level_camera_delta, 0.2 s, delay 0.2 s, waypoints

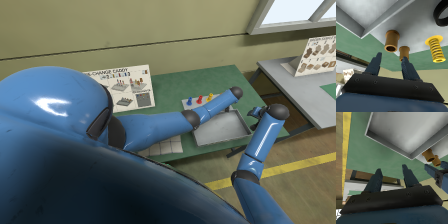R 520 624 365, 28 86 42, -83 -1 55, 56. L 428 671 537, 32 81 49, -83 -1 55, 56. Base. Camera 760, 0 84 54, 100 0 0

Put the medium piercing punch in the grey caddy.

R501499500500500500500 L442468564496486501492 B500500500
